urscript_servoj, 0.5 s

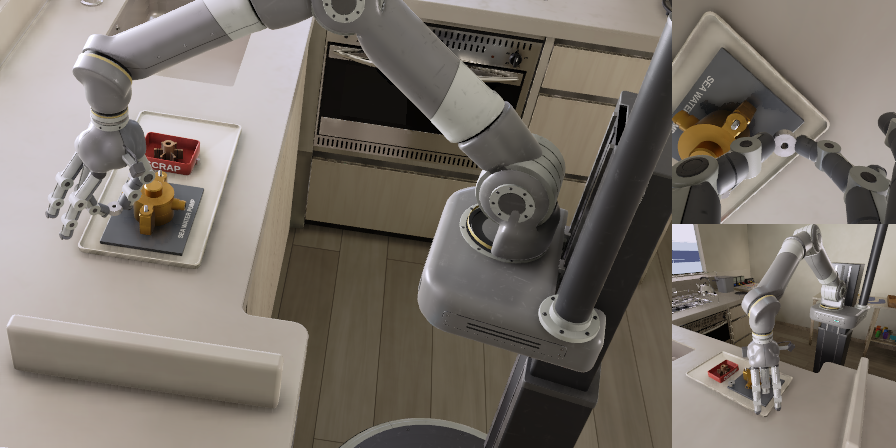R joints 4 48 17 76 -34 68 -54, 718 73 91, 1 0 -100, 63 78 0, 18, tips 0 -21 174, 30 100 173, 0 20 177, -30 100 174. Torso joints 845. Camera 109 1155 1150, 15 -74 -66, -95 -29 11
servoj([0.0730, 0.8332, 0.2987, 1.3307, -0.5860, 1.1835, -0.9457])
rq_move(225)
set_thumb([0.000, -0.021, 0.174])
set_index([0.030, 0.100, 0.173])
set_middle([0.000, 0.020, 0.177])
set_ring([-0.030, 0.100, 0.174])
set_torso([0.845])

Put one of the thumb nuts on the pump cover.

servoj([0.2259, 0.7941, 0.4905, 1.4125, -0.7350, 1.2151, -1.8826])
rq_move(250)
set_thumb([0.000, 0.010, 0.159])
set_index([0.030, 0.094, 0.176])
set_middle([0.000, -0.025, 0.150])
set_ring([-0.030, 0.095, 0.176])
